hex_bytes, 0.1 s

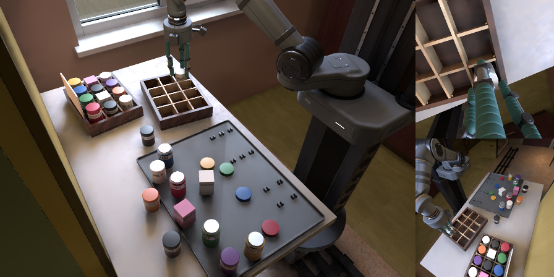R -95 701 1053, 0 100 0, -77 0 63, 50. Camera 779, 1 72 70, 100 -2 0

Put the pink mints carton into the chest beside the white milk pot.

83E7C078D80880B810836
